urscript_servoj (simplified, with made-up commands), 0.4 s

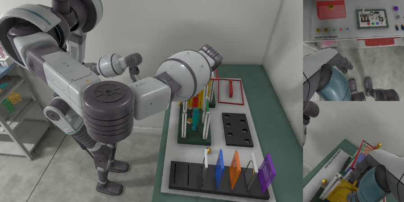R joints 102 41 -96 101 111 -50 -43, 639 -13 1025, -1 4 -100, -4 100 4, 15, tips 21 38 153, 34 76 154, 8 72 152. L joints -13 8 2 137 27 -107 37, 233 135 787, -56 -50 -66, -69 -16 71, 119, tips 21 14 152, 30 -130 154, 6 -130 154. Torso joints 526. Base. Camera 601 -827 1635, -17 74 -65, 98 16 -7
right: servoj([1.7759, 0.7147, -1.6731, 1.7632, 1.9374, -0.8805, -0.7451])
right: rq_move(223)
right: set_thumb([0.021, 0.038, 0.153])
right: set_index([0.034, 0.076, 0.154])
right: set_middle([0.008, 0.072, 0.152])
left: servoj([-0.2318, 0.1342, 0.0333, 2.3979, 0.4720, -1.8727, 0.6524])
left: rq_move(0)
left: set_thumb([0.021, 0.014, 0.152])
left: set_index([0.030, -0.130, 0.154])
left: set_middle([0.006, -0.130, 0.154])
set_torso([0.526])
set_base([0.000, 0.000, 0.0000])

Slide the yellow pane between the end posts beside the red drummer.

right: servoj([1.7794, 0.7119, -1.6724, 1.7644, 1.9362, -0.8844, -0.7404])
right: rq_move(213)
right: set_thumb([0.021, 0.039, 0.153])
right: set_middle([0.009, 0.083, 0.155])
left: servoj([-0.2323, 0.1347, 0.0353, 2.3974, 0.4742, -1.8722, 0.6513])
set_base([0.000, 0.000, 0.0006])
